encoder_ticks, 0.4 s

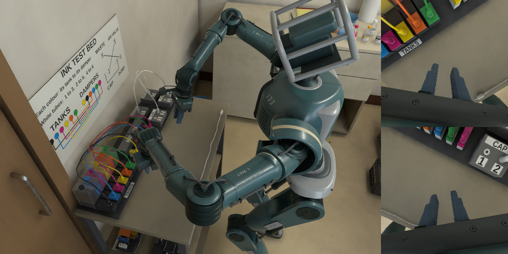R joints 112 21 -118 100 99 -56 36, 479 -34 106, 19 15 -97, 63 -78 0, 25. L joints 106 56 -112 104 97 -67 1, 488 242 107, 16 -16 -97, -71 -71 0, 25. Torso joints 358. Base. Camera 142 836 986, 22 -67 -71, -96 -28 -3
3322,2287,705,3187,3178,1407,2454,25,3256,2681,779,3230,3150,1285,2059,25,358,0,0,2048

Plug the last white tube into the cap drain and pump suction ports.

3338,2321,695,3209,3276,1279,2263,25,3278,2616,764,3264,3173,1153,2035,25,359,0,0,2048
